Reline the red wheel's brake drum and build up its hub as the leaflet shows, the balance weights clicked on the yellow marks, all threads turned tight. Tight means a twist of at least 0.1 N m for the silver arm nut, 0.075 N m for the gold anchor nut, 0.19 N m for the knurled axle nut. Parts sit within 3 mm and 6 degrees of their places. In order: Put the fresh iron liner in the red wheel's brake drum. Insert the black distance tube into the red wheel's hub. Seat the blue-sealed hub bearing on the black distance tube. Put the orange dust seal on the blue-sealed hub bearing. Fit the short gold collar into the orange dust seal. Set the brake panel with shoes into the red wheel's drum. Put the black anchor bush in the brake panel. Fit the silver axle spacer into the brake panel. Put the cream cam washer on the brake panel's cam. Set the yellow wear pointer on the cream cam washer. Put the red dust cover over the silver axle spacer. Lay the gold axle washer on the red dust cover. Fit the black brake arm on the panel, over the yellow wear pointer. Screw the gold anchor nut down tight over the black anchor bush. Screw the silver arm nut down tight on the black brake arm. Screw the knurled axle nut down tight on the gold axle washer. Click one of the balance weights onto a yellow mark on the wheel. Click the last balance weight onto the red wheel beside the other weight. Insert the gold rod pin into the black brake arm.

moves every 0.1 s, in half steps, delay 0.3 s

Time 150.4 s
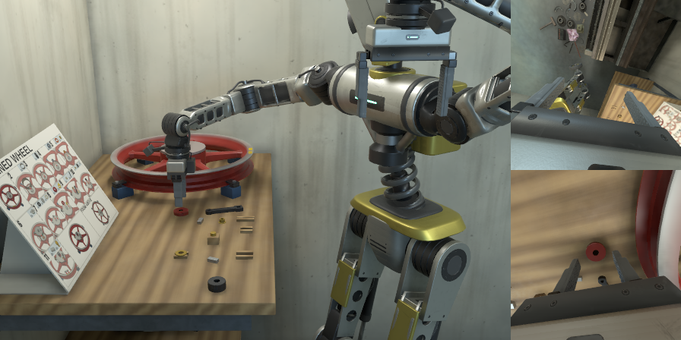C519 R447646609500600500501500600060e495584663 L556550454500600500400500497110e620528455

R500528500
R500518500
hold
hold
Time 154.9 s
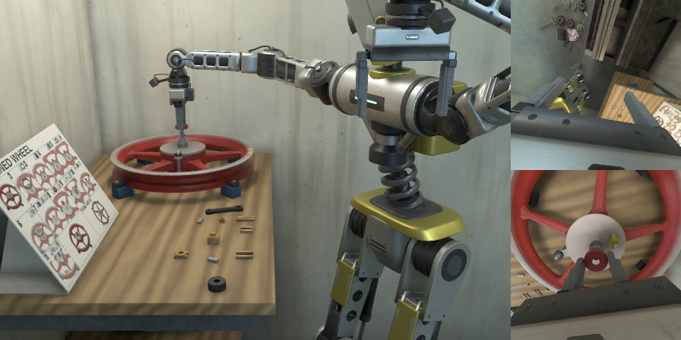C519 R440613684500600500501500600041e512562679 L556550454500600500400500497110e620528455

R500510500
R502510501
R500512500
R500512500
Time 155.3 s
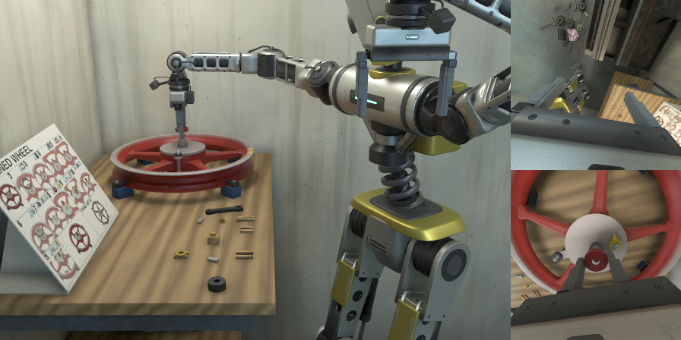C519 R440615684500600500501500600041e512562679 L556550454500600500400500497110e620528455

R500510500
R500510500
R500510500
R500512500
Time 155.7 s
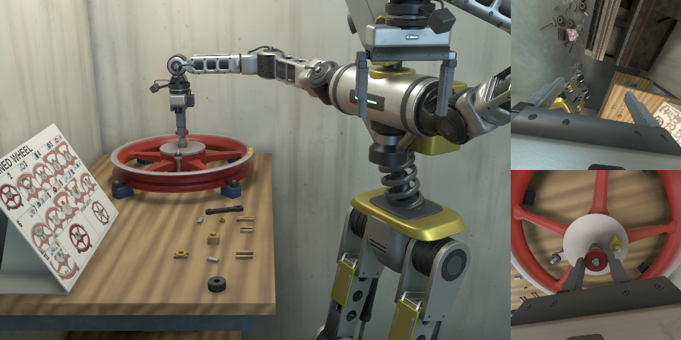C519 R440617684500600500501500600041e512562679 L556550454500600500400500497110e620528455

R500512500
R500510500
R500510500
R500510500
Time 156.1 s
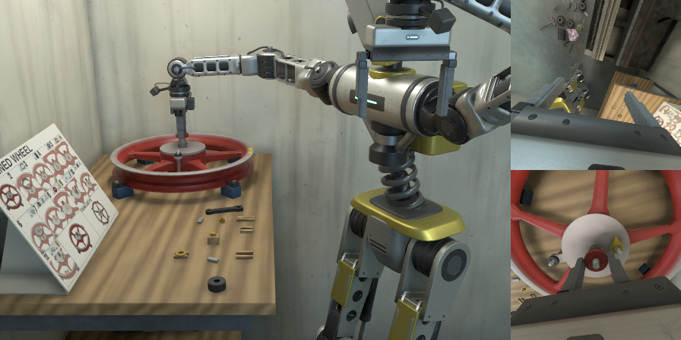C519 R440620684500600500501500600041e512562679 L556550454500600500400500497110e620528455

R500510500
hold
hold
R500504500500500500510
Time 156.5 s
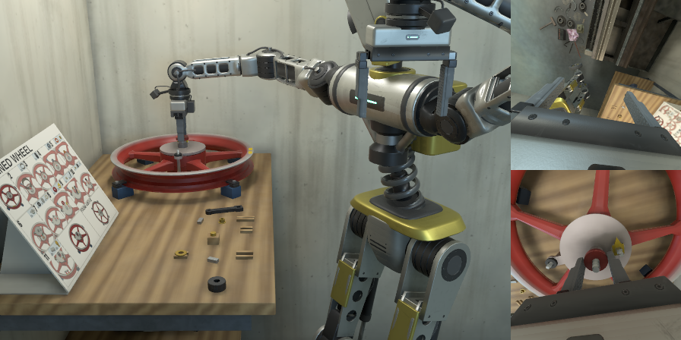C519 R440622684500600500501500600041e512562679 L556550454500600500400500497110e620528455

R500504500500500500509
hold
hold
hold
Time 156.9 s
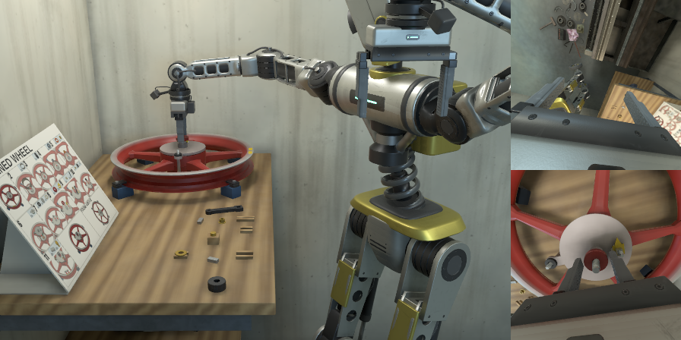C519 R440623684500600500501500600051e512562679 L556550454500600500400500497110e620528455

hold
R500478500
R501456498
R501432490
R502424476
R507450440
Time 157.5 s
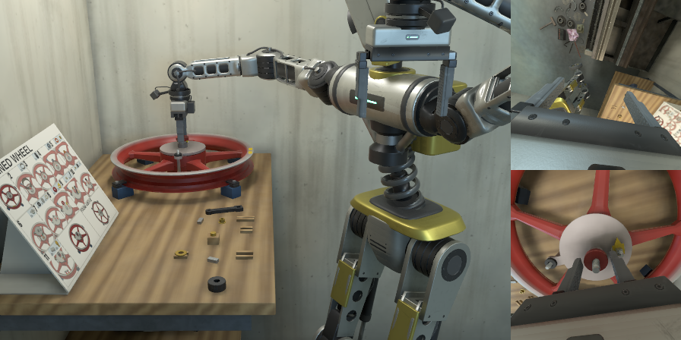C519 R440621684500600500501500600050e512562679 L556550455500600500400500497110e620528455

R511484410501500498496
R512506397
R512518394498500499500
R512526394
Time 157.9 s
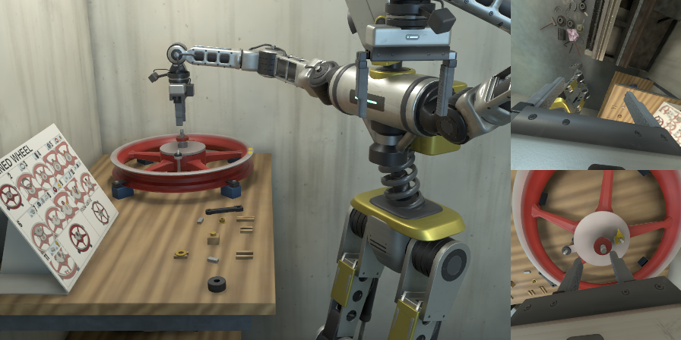C519 R441608678500600500501500600050e513561680 L556550455500600500400500497110e620528455

R513528395
R513528395
R512526397
R512526397
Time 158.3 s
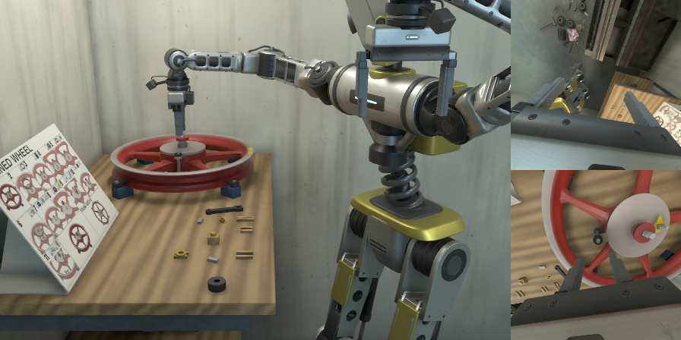C519 R443610658500600501501499600046e511562679 L556550454500600500400500497110e620528455

R512528397e461538466
R512528397e457536458
R510526396e455540451
R512528397e456540447
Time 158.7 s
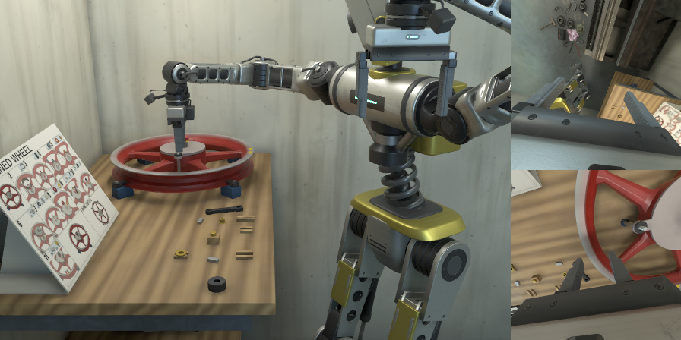C519 R446616635500600500501500600046e504570674 L556550454500600500400500497110e620528456

R512528397
R512528397
R512528397
R512526397
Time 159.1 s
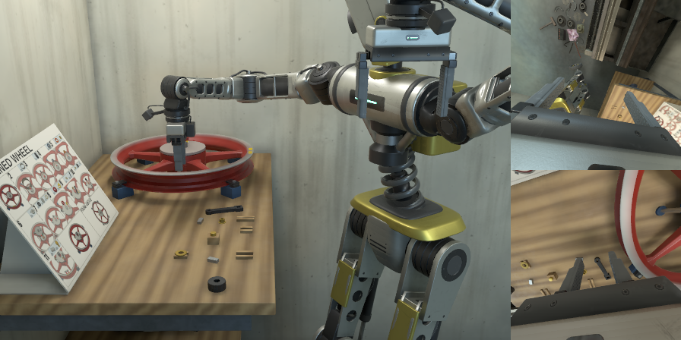C519 R448623609500600500501500600046e494579663 L556550454500600500400500497110e620529455

R512526397
R512528397
R512530397
R513530398
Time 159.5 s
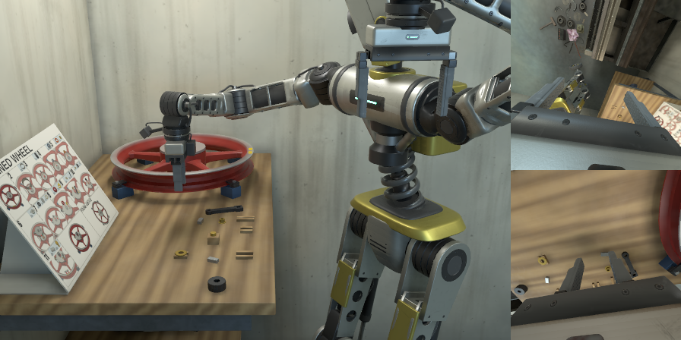C519 R451628589501600500501500600046e486587647 L556550454500600500400500497110e620529456

R512532400
R510536406
R509538416
R507534443
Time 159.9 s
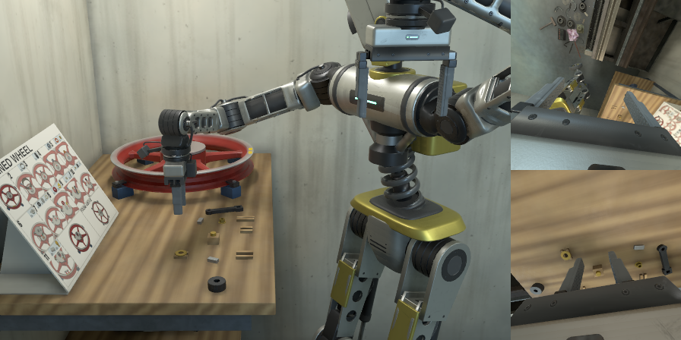C519 R453634566501600500501500600046e481593628 L556550454500600500400500497110e620529456

R505528470
R502516491
hold
R500500500
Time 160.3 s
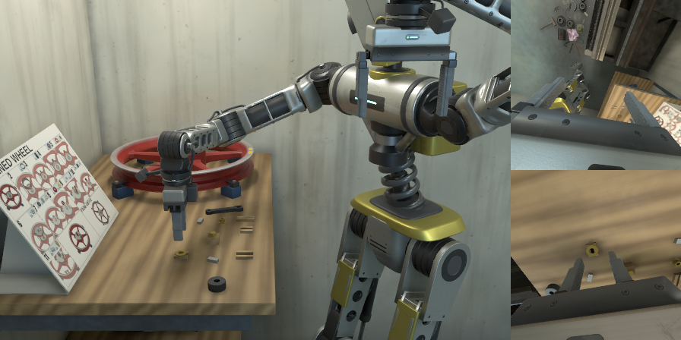C519 R455643545501600501501499600046e481596612 L556550454500600500400500497110e620529456

hold
hold
R497510500
R497522500
R500532500
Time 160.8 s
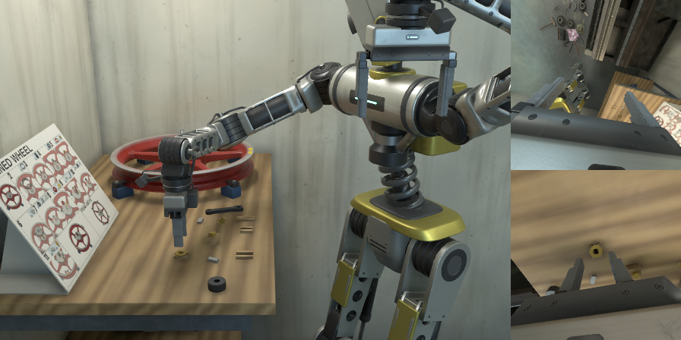C519 R456645544500600500501500600046e481597611 L556550454500600500400500497110e620529456

R500534500
R500528500
R500518500
R500508500
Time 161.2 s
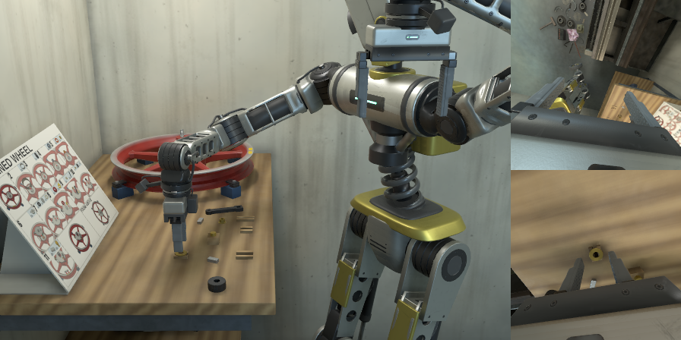C519 R455648544500600500501500600046e482598611 L556550454500600500400500497110e620529456

hold
hold
R500500500500500500460
R500500500500500500460
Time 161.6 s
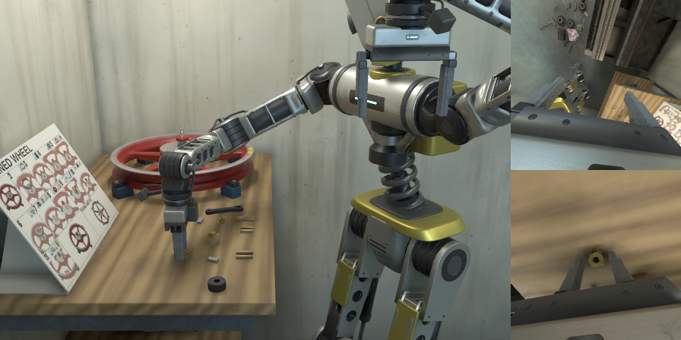C519 R455654544500600500501500600046e483600611 L556550454500600500400500497110e620529456

R500500500500500500465
hold
hold
hold
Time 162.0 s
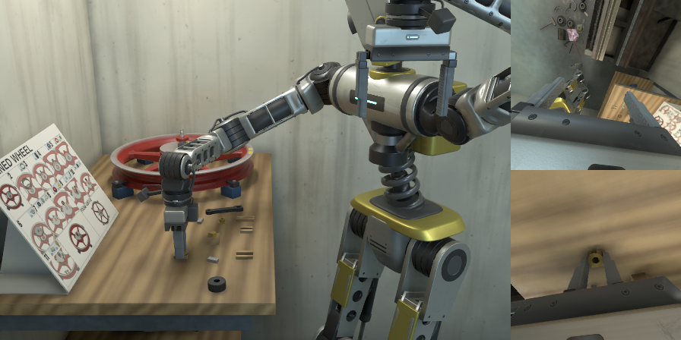C519 R455654544500600500501500600027e483600611 L556550454500600500400500497110e620529456

R499480504
R497458516
R493446544
R492446574500500500500
R489452593
R489460602
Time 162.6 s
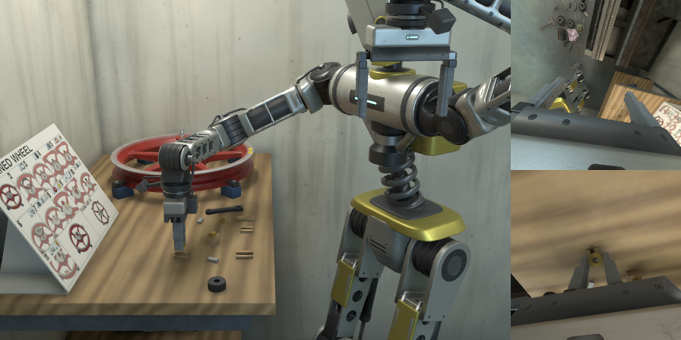C519 R455648547500600500501500600027e482598612 L556550454500600500400500497110e620529456

R490466604
R488470603
R488472603
R490472604
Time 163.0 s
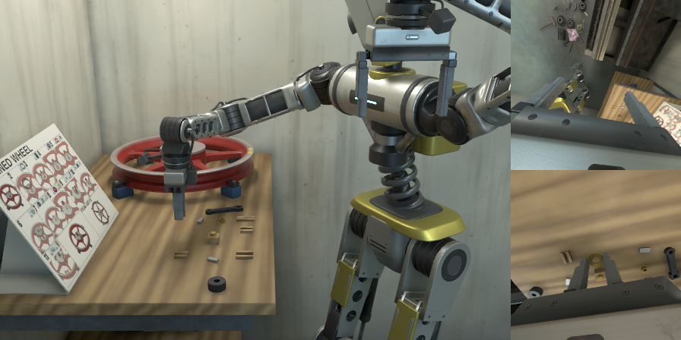C519 R453637567500600500501500600027e482594630 L556550454500600501400500497110e620529456

R488470606
R488470606
R487472605
R487472605
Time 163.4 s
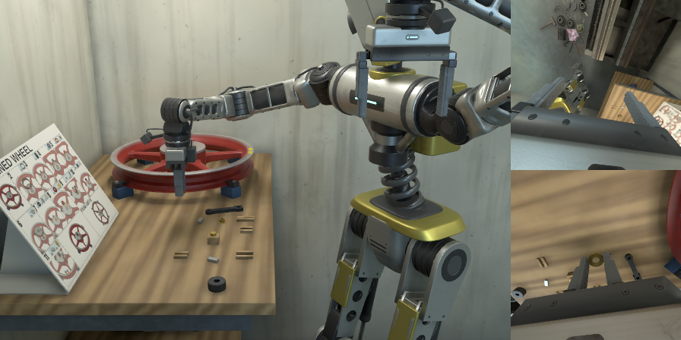C519 R450631591500600500501500600027e487587650 L556550454500600501400500497110e620529456

R488472606
R488472606
R488472603
R488470603
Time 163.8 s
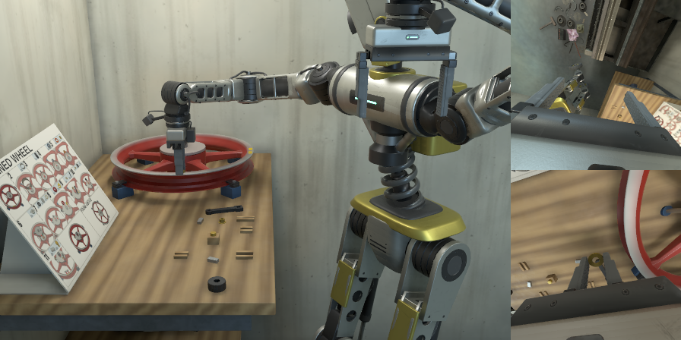C519 R448625614500600500501500600027e495578665 L556550454500600501400500497110e620529456

R488470606
R488472606
R487472605
R487472605
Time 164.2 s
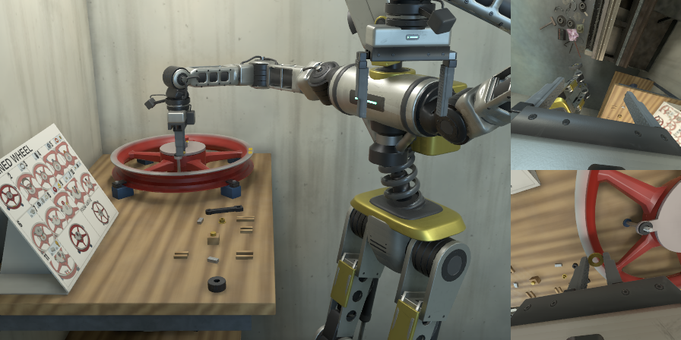C519 R445618637500600500501500600027e505569675 L556550454500600501400500497110e620529456

R488474606
R488476606
R488484603
R489494593
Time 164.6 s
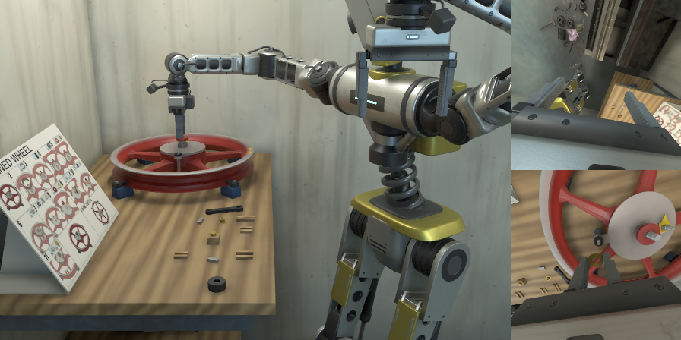C519 R443612660500600499501501600027e512562679 L556550454500600500400500497110e620529456

R492508564
R497518531
R498516511
R500510503
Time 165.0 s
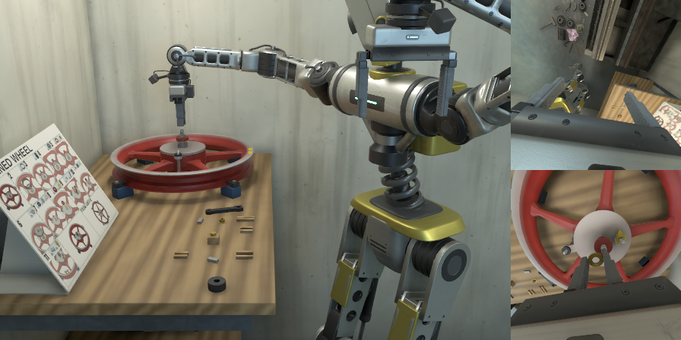C519 R440609682500600499501501600027e512561679 L556550455500600500400500497110e620529456

hold
R500504500
hold
R498502499
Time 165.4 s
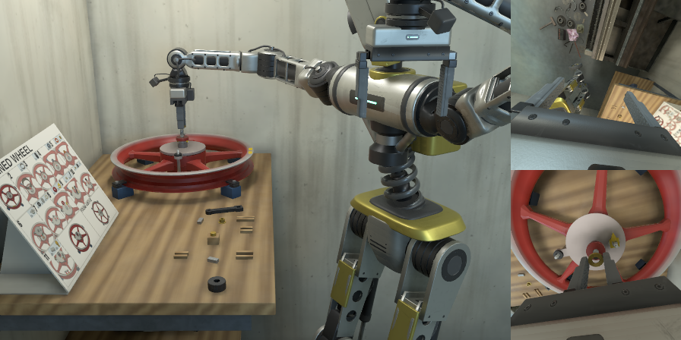C519 R440612684500600500501500600027e512562679 L556550454500600500400500497110e620529456

hold
hold
hold
hold
R501502498
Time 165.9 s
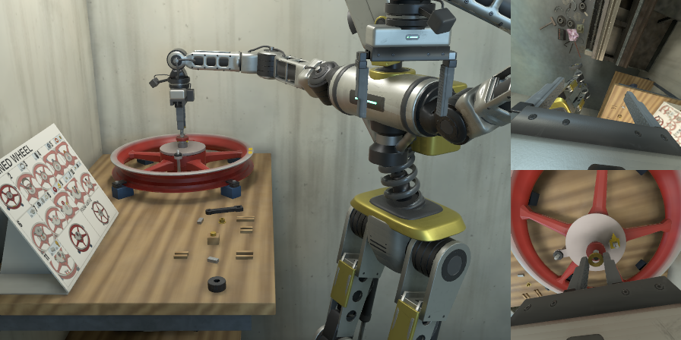C519 R440613684500600500501500600027e512562679 L556550454500600500400500497110e620529456

R501506498
R500508500
R499510502
R500512500
R501512498
R501512498
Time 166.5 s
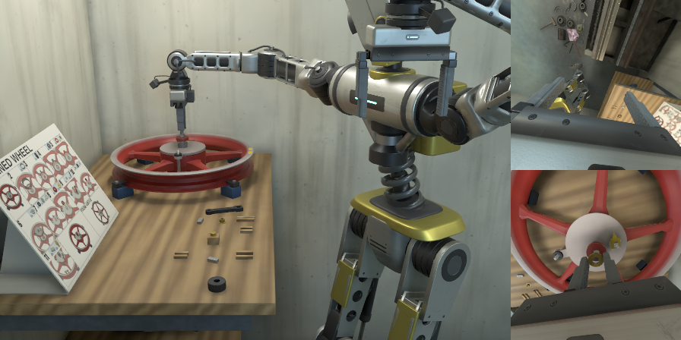C519 R440614684500600500501500600027e512562679 L556550454500600500400500497110e620529456

R501512498
R501510498
R501510498
R501512498
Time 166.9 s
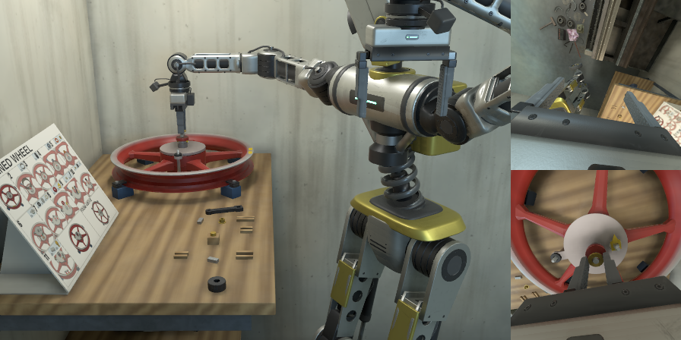C519 R440616684500600500501500600027e512562679 L556550455500600500400500497110e620529456

R501512498
R501512498
R501510498
R501506498
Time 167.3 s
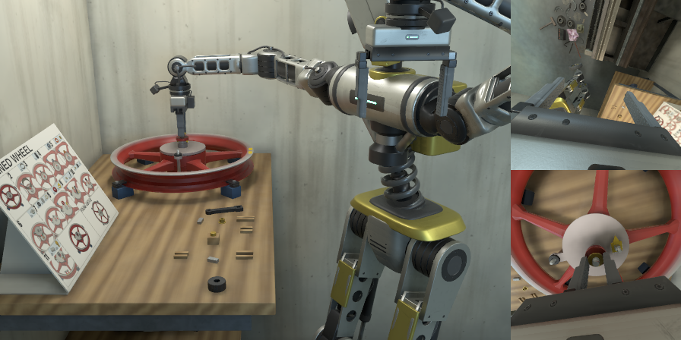C519 R440619684500600500501500600027e512562679 L556550455500600500400500497110e620529456

hold
hold
R500500500500500500500
hold
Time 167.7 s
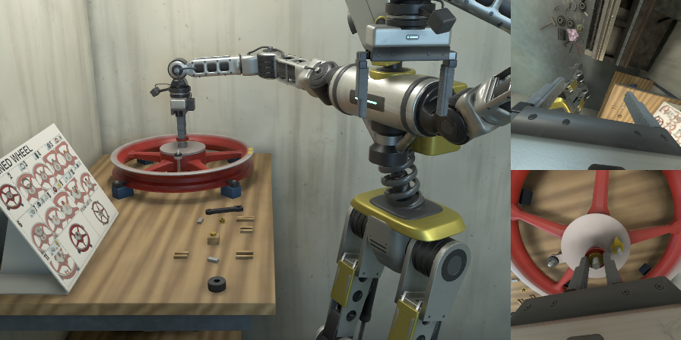C519 R440620684500600500501500600027e512562679 L556550454500600500400500497110e620529456

hold
hold
R500500500500500500510
R500500500500500500509
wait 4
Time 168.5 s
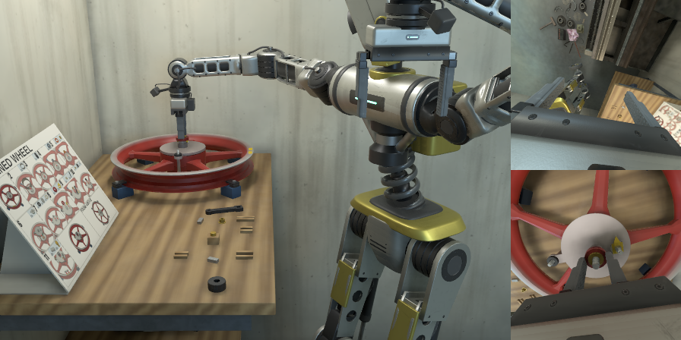C519 R440620684500600500501500600036e512562679 L556550454500600500400500497110e620529456

R500482500
R503460497500496500500
R509440487500474500500
R518434470500448500500
R531462445501422498500
R545498423501404498500
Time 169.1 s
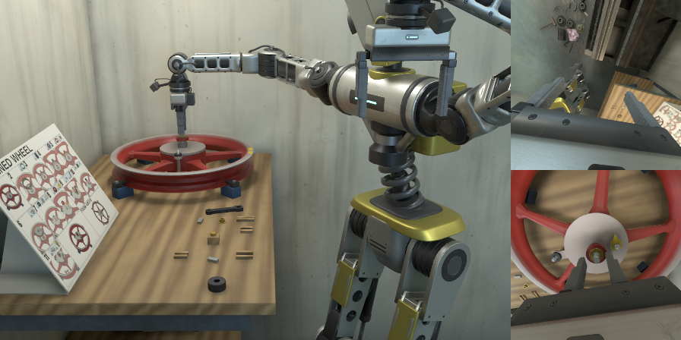C519 R440614684500600500498500600036e513561680 L556550454500600500400500497110e620529456

R550520414498396499500
R550528414498392499500
R549534415498392499500e520492507
R548536417498392499500e512500505
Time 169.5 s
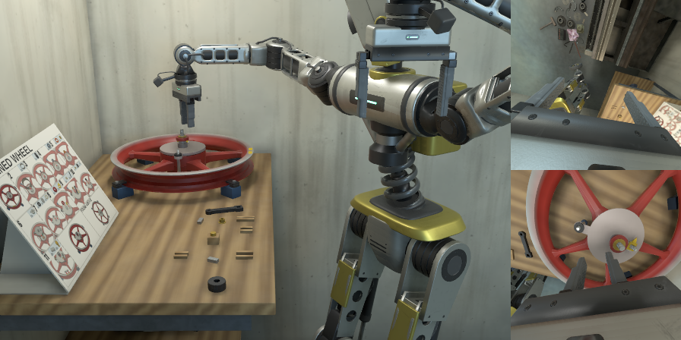C519 R447608673500600501448499585036e518555682 L556550454500600500400500497110e620529456

R548536417498392499500e506500502
R549536415498394499500e497506500
R548536417498394499500
R546536418498392499500
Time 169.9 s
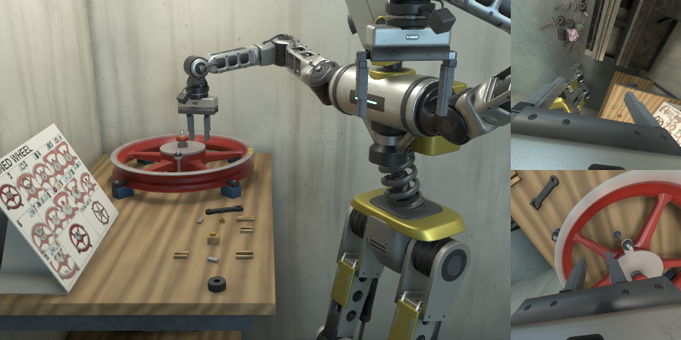C519 R459616652500600501400500509036e523553683 L556550454500600500400500497110e620529456

R548540420500392500500
R548544420500394500500
R544550424498394499500
R540556429498394499500
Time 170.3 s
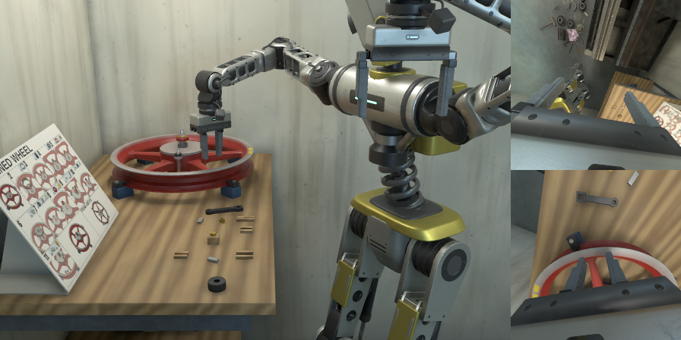C519 R469624633500600500426500433036e521555683 L556550454500600500400500497110e620529456

R535564441500398500500
R528568455500406500500
R516556472500430500500
R506538490500456500500
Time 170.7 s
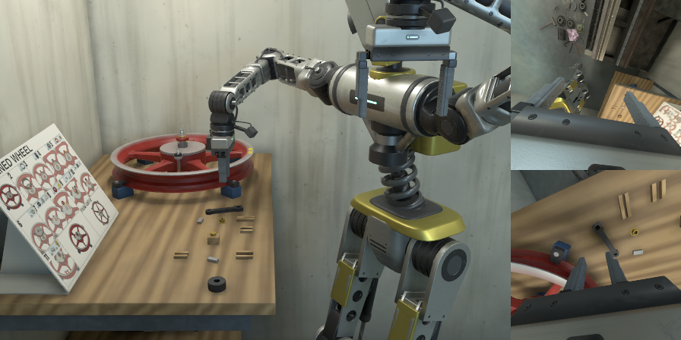C519 R477634619500600500488500401036e512562680 L556550454500600500400500497110e620529456

R501518498500480500500
hold
hold
hold
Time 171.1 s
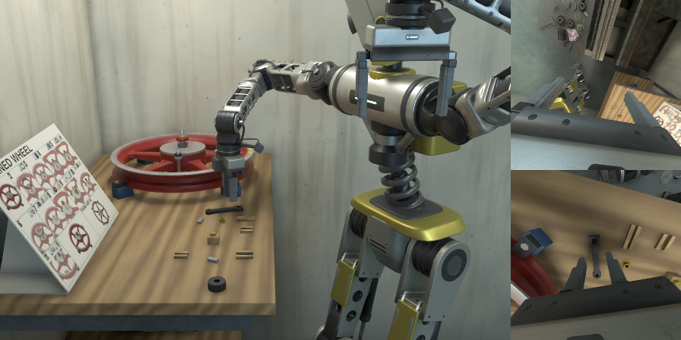C519 R482646612500600500541500409036e507570676 L556550454500600500400500497110e620529456

hold
R497510500500508500496
R497522500500518500500
R499530502498524499500
R499534502500524500500
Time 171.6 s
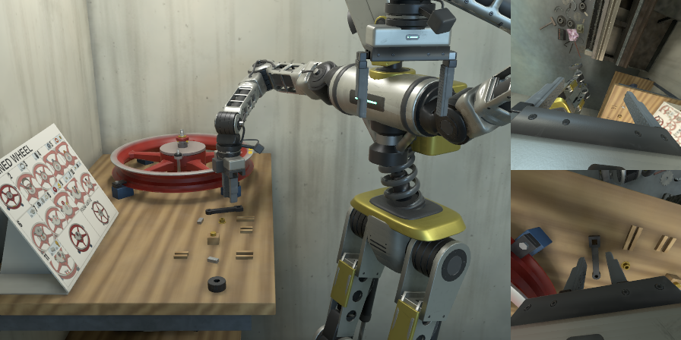C519 R481647612500600500543500410036e507570676 L556550454500600500400500497110e620529456

R500528500500516500500
R500518500
R500508500
hold
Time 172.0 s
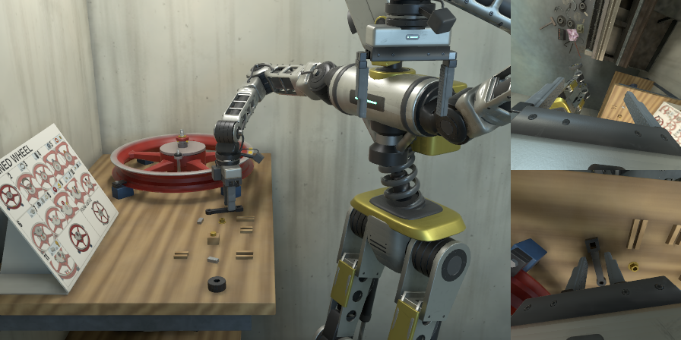C519 R481653612500600500527500404032e506573675 L556550454500600500400500497110e620529456

R500500500
R500500500500500500468
hold
hold
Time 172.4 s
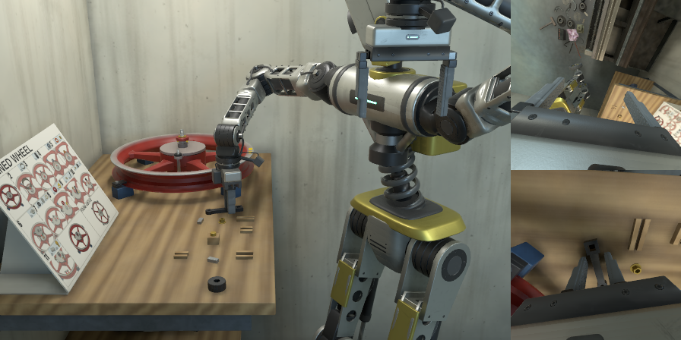C519 R481655612500600500526500403032e506574675 L556550454500600500400500497110e620529456

hold
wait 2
R500480500
R500454500
R500426500
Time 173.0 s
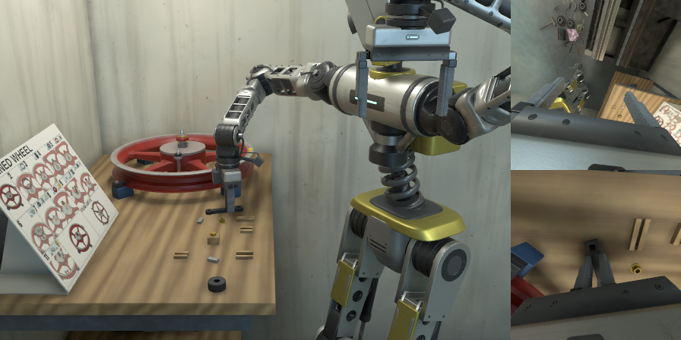C519 R481655612500600500526500403013e506574675 L556550454500600500400500497110e620529456

R499406502500506500500
R494400516500536500500
R486406535500568500500
R476426559500590500500e549456526
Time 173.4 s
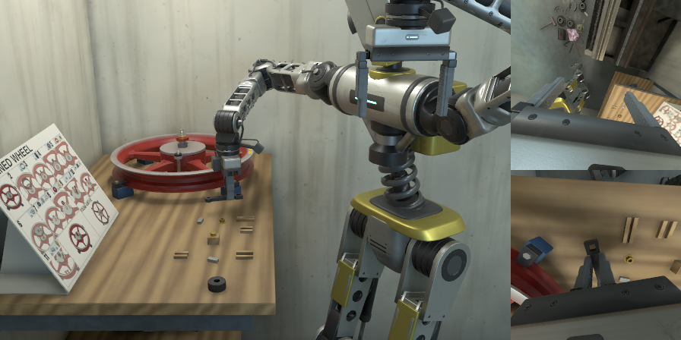C519 R481646612500600500526500403013e507570676 L556550454500600500400500497110e620529456

R466444579500602500500e556458524
R460458590500606500500e552458519
R460466592500606500500e546458511
R461470595500606500500e539466507
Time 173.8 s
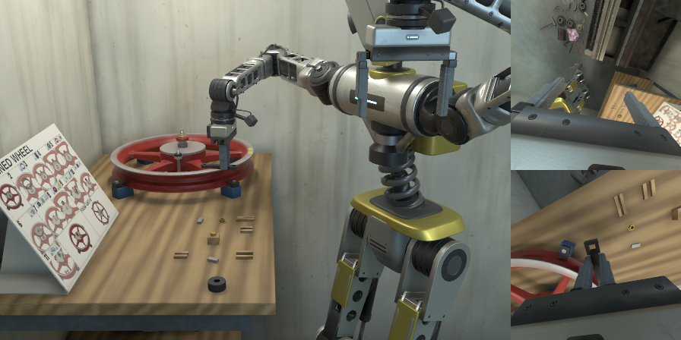C519 R478626620500600500481500402013e515560681 L556550454500600500400500497110e620528456

R459472597502606501500e530476505
R458476598502606501500e519484503
R459478597501606498500
R459476597500606500500
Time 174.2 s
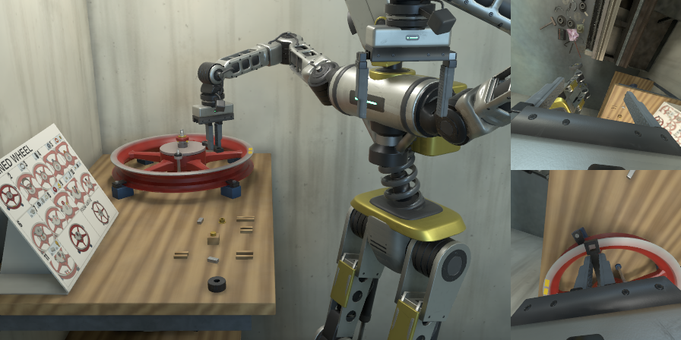C519 R469618640500600499415500447013e526551684 L556550454500600501400500497110e620529456

R459476597502606501500
R459476597502606501500
R459480597503606500500
R456484597501606498500e467524493
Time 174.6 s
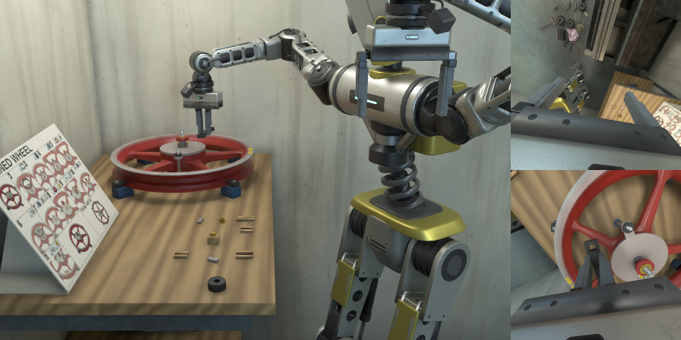C519 R459612664500600499406501535013e528548684 L556550454500600500400500497110e620528455

R459494594500604500500e460534492
R467522575502586501500
R477546551503564500500
R488550526503534500500
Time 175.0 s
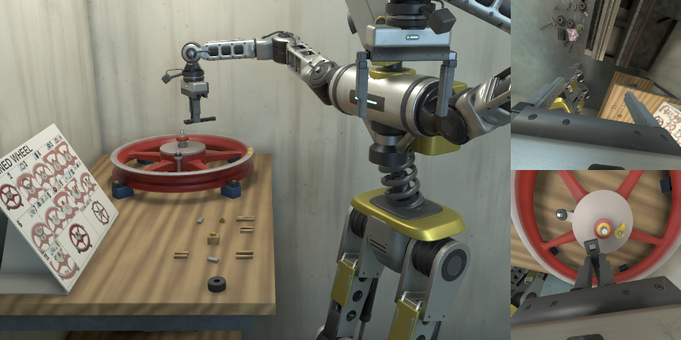C519 R450608686500600499462501592013e523550683 L556550454500600500400500497110e620529455

R496540507503510500500
R500522500
R500510497
R500506497
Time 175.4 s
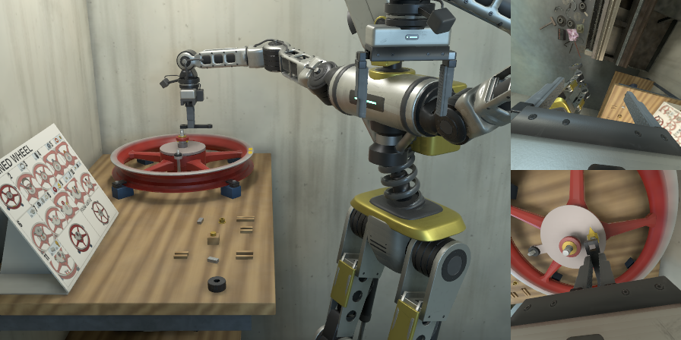C519 R446615696500600499501501600013e517556681 L556550455500600500400500497110e620529456

hold
R500502500
hold
hold
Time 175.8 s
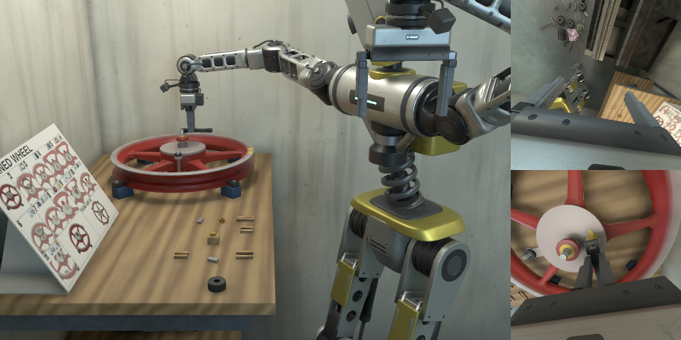C519 R446619696500600500501500600013e517557681 L556550454500600500400500497110e620529456

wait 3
R501502498
R501506498
R502508501
R500508500
R500510500
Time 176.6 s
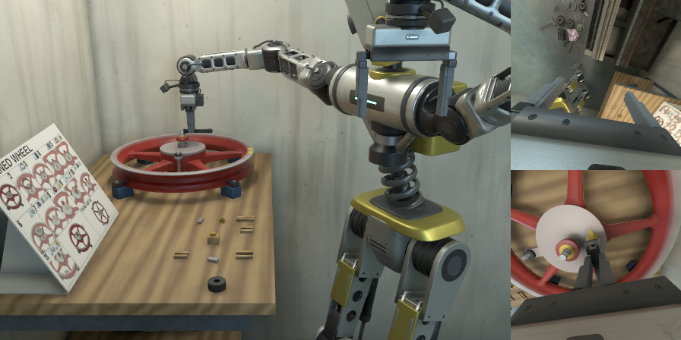C519 R446619696500600500501500600013e517557681 L556550454500600500400500497110e620529456

R500510500
R500510500
R500510500
R502510501
